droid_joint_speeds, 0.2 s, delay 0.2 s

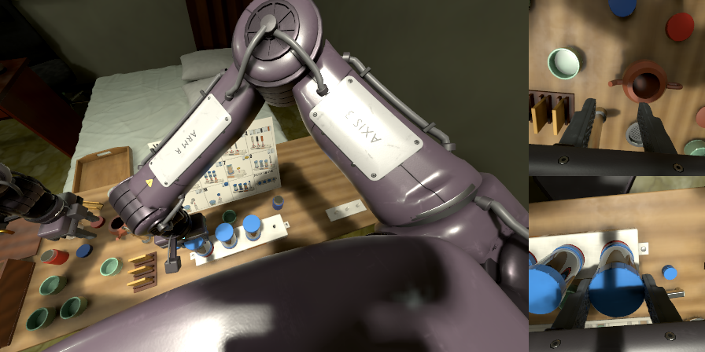R joints 111 -18 -118 98 -52 15 -153, 311 131 934, -1 0 -100, 0 100 0, 53. L joints 107 70 -125 96 -71 4 25, 447 422 930, 0 0 -100, 100 0 0, 44. Torso joints 786. Base. Camera 123 -17 1483, 51 -17 -84, -31 -95 0

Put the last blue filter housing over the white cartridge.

[-0.26, 0.10, 0.15, -0.07, -0.31, -0.18, 1.26, 0.56, 0.00, -0.01, 0.00, -0.01, 0.00, 0.01, 0.00, 0.60, 0.000, 0.000, 0.000, 0.00]
